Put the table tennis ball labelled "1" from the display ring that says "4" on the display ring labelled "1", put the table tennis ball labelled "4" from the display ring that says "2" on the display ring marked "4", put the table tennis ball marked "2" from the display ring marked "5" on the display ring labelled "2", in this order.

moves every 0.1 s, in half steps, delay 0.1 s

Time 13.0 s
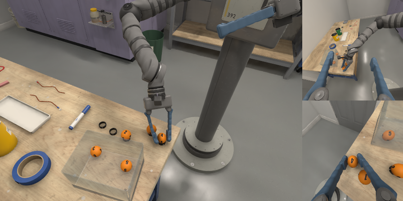C546 R512649343513577438402500479031e477578460 L549557377416551517538533586124e660576332

hold
R500502500
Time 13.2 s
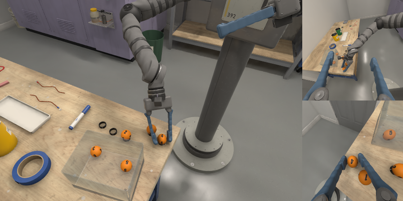C546 R512650343513577438402500479050e478578460 L549557377416551517538533586124e660576332

hold
hold
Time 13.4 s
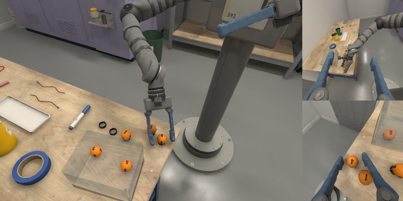C546 R512650343513577438402500479064e478578460 L549557377416551517538533586124e660576332

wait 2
R500480500500502500500
R496458501500504500500
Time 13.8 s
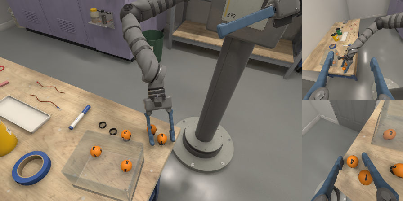C546 R512650343513577438402500479064e478578460 L549557377416551517538533586124e661576332

R480434502500510500500
R458428503500516500500
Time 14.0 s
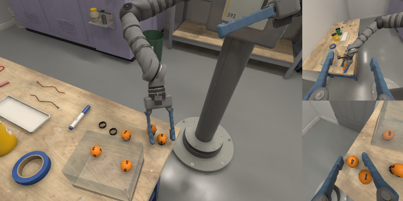C546 R512647343513577438402500480064e477577461 L549557377416551517538533586124e661576332

R428440507498520500500
R402462509498522500500e481474532
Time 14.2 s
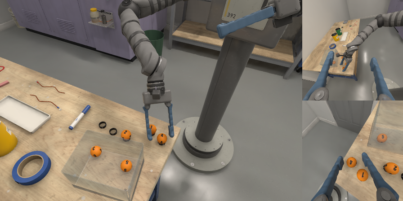C546 R510643344511577438402500482064e476574462 L549557377416551517538533586124e661576332

R388486512498522498500e486484533
R386498510498522498500
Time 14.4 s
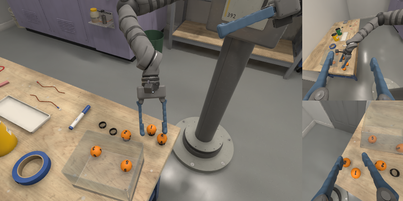C546 R504637344507577437401500489064e474572465 L549557377416551517538533586124e661576332

R402510509498518500500
R426514507500514500500
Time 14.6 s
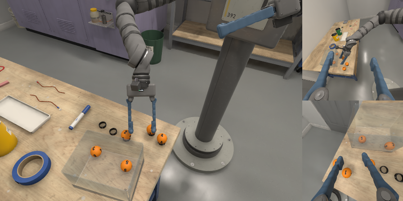C546 R491636345502577436400500497064e473570468 L549557377416551517538533586124e661576332

R458512505500510500500
R480506504
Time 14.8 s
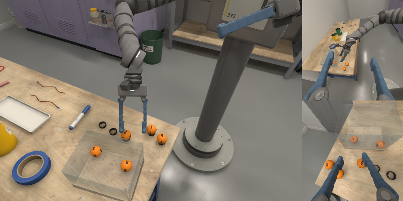C546 R483638346499576435400500502064e472571469 L549557377416551517538533586124e661576332

hold
hold
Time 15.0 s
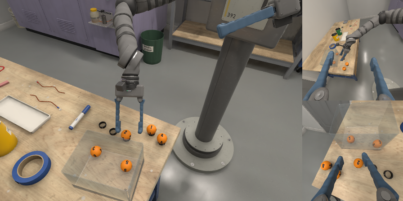C546 R481638347498576436400501504064e472571470 L549557377416551517538533586124e661576332

hold
R490520500
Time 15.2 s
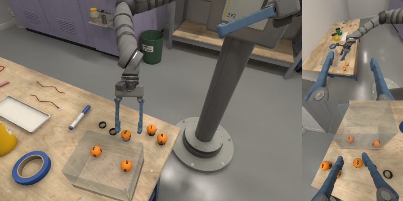C546 R481638347497576435400500505064e472571470 L549557377416551517538533586124e660576332

R480538502
R478554502
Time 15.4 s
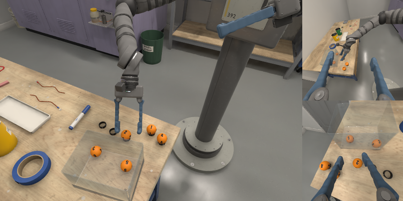C546 R480640347497576436400500505064e472572470 L549557377416551517538533586124e660576332

R482554501
R492546501
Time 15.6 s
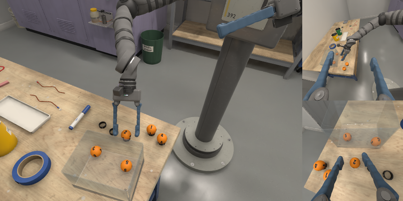C546 R478644347497576436400500505064e473574470 L549557377416551517538533586124e660576332

R496532501
R500516500
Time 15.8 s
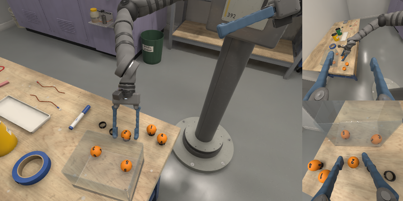C546 R477649347497576435400501505064e474576469 L549557377416551517538533586124e660576332

hold
hold
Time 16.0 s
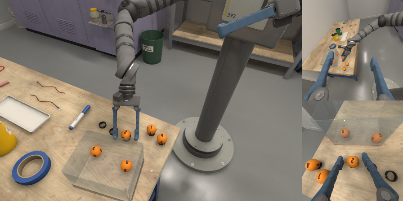C546 R477650347497576435400500505064e474578469 L549557377416551517538533586124e660576332

R500500500500500500463
hold
R500502500
hold
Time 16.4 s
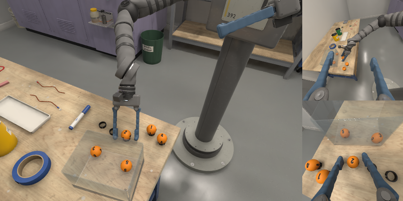C546 R477650347497576435400500505064e474578469 L549557377416551517538533586124e660576332

hold
hold
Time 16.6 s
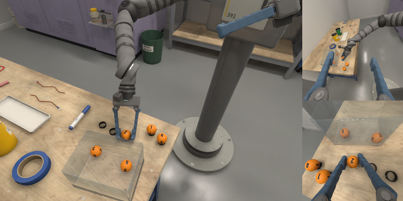C546 R477651347497576435400500505034e474578469 L549557377416551517538533586124e660576332

hold
hold
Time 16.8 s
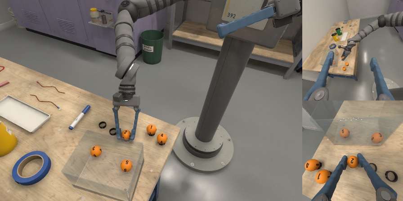C546 R477651347497576435400500505032e474578469 L549557377416551517538533586124e661576332

hold
R498488500500500500495
R496474503
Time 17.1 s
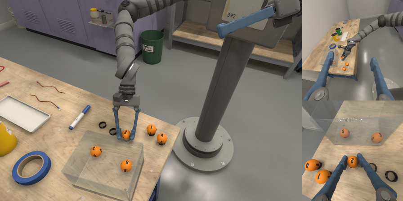C546 R477651347497576435400500505031e474578469 L549557377416551517538533586124e661576332

R485456507
R474450513500498500500
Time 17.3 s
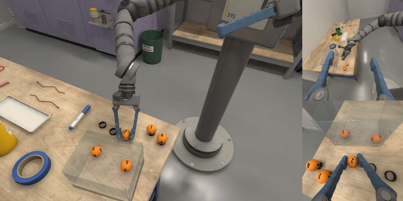C546 R477649347497576435400500505031e474577470 L549557377416551517538533586124e661576332

R465458518
R463472519
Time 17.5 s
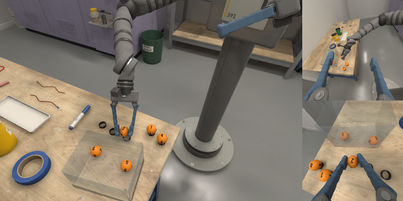C546 R475645348497576435400500504031e473575471 L549557377416551517538533586124e661576332

R474488513
hold
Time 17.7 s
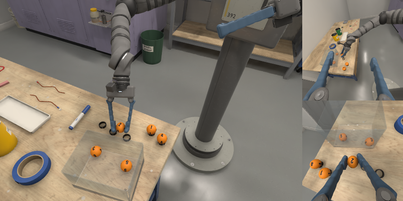C546 R472641350498576435400500504030e472573473 L549557377416551517538533586124e661576332

hold
R500500500
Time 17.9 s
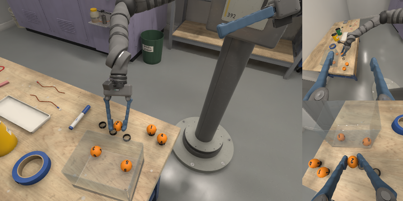C546 R470641350498576435400500504030e471572474 L549557377416551517538533586124e661576332

hold
R498502502
R487508506
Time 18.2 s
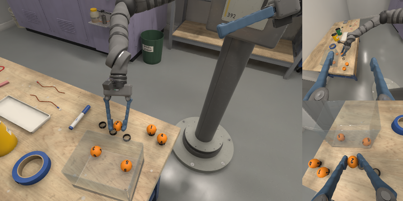C546 R470641350498576435400500504030e471572474 L549557377416551517538533586124e661576332

R476516512
R466528516
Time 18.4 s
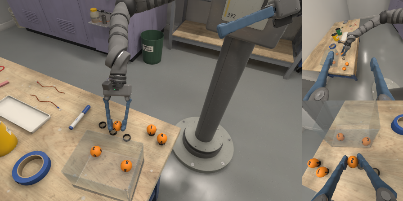C546 R469642351498576435400500504030e471572474 L549557377416551517538533586124e661576332

R467536518
R474540515
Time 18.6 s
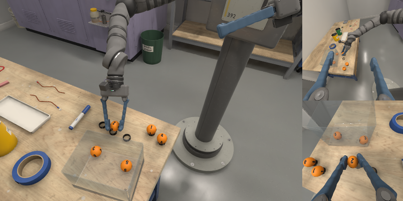C546 R466644352498576435400500504030e471573475 L549557377416551517538533586124e661576332

R483536509e502510502
R493528505
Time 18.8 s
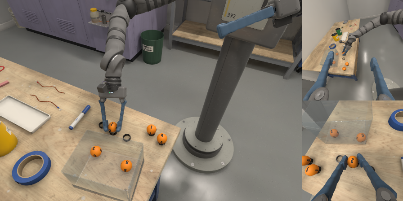C546 R463648354498576435400500504030e472575476 L549557377416551517538533586124e661576332

R496518501500500502528
hold
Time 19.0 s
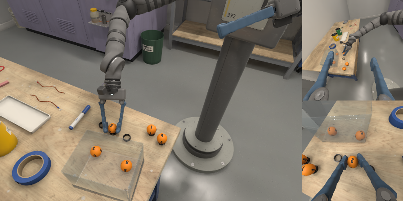C546 R463650354498576435400500504030e472576476 L549557377416551517538533586124e661576332

hold
hold
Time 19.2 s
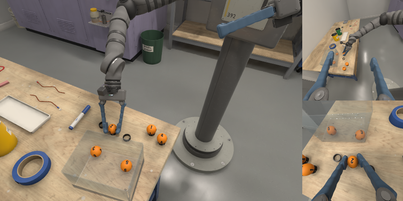C546 R463651354497576435400500504031e472576476 L549557377416551517538533586124e661576332

hold
hold
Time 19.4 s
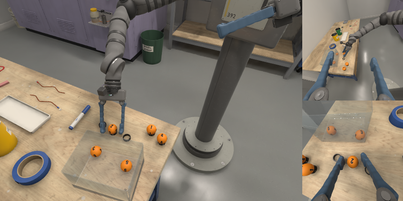C546 R463651354497576435400500504057e472576475 L549557377416551517538533586124e660576332

hold
hold
R501480508
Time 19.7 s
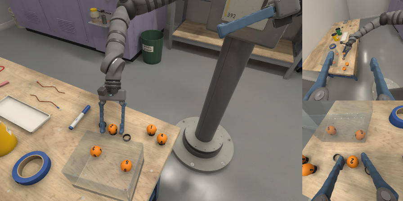C546 R463651354497576435400500504058e472576475 L549557377416551517538533586124e660576332

R501458516500500500506
R501430528
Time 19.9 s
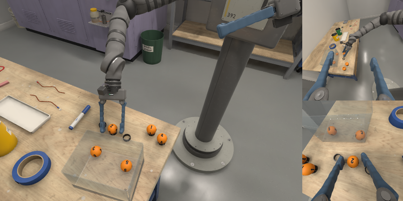C546 R463650354497576435400500504058e472576476 L549557377416551517538533586124e661576332

R501416538
R502404546
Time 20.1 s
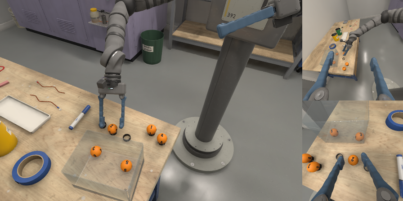C546 R463643357497576435400499504064e471573479 L549557377416551517538533586124e661576332

R503406550
R502418546
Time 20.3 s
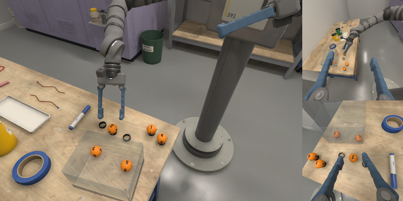C546 R463634362497576435400499504064e469568484 L549557377416551517538533586124e661576332

R501436538
R502462524
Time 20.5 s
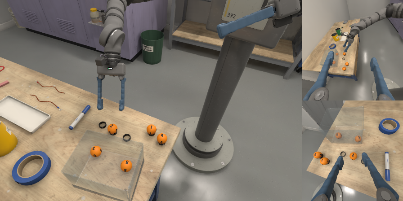C546 R463627366497576435400499504064e468565489 L549557377416551517538533586124e661576332

hold
hold
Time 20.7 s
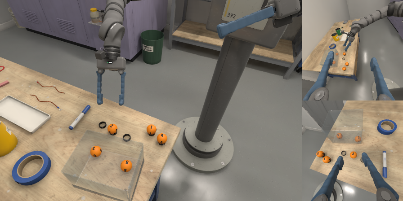C546 R463624368497576435400499504064e467563493 L549557377416551517538533586124e661576332

hold
hold
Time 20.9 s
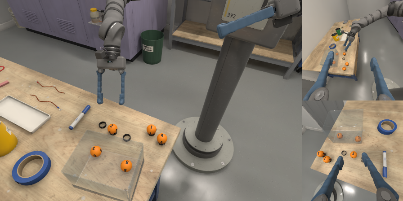C546 R463623368497576435400500504064e467562493 L549557377416551517538533586124e661576332

hold
hold
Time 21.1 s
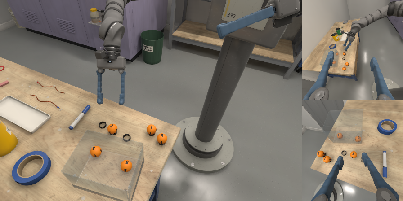C546 R463623368497576435400500504064e467562493 L549557377416551517538533586124e661576332

hold
hold
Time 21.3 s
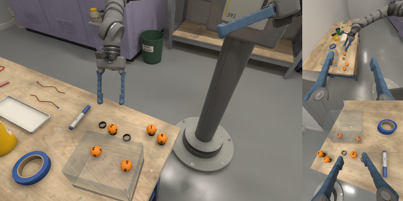C546 R463623368497576435400500504064e467562493 L549557377416551517538533586124e661576332

hold
hold
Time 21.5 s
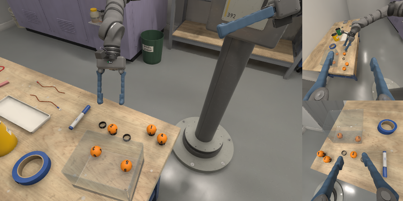C546 R463623368497576435400500504064e467562493 L549557377416551517538533586124e660576332

done
